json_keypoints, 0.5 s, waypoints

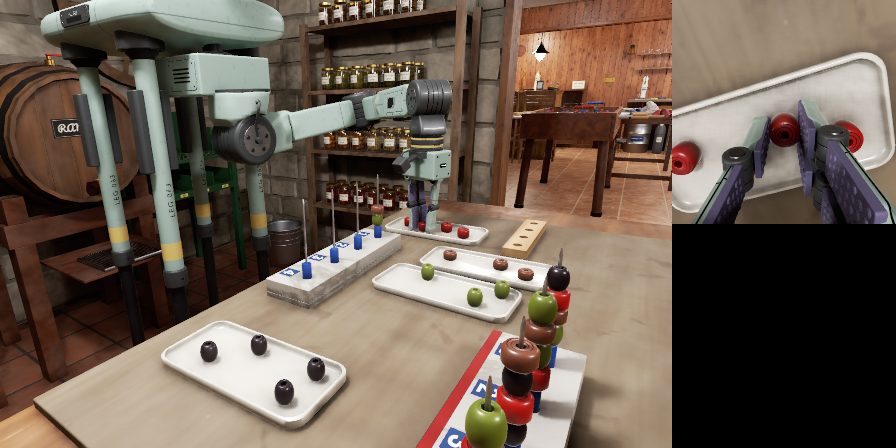R 610 124 38, 0 0 -100, -95 31 0, 21. Base. Camera 942 -661 291, -55 78 -29, 82 57 -3
{"arm": {"points": [609.8, 124.3, 158.0, 628.9, 117.9, 38.0, 590.3, 130.4, 38.1]}, "base": [0.0, 0.0, 0.000]}

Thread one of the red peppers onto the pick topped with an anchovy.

{"arm": {"points": [607.4, 109.9, 248.0, 625.6, 104.3, 128.0, 588.7, 116.2, 128.1]}, "base": [-0.1, 0.1, 0.000]}
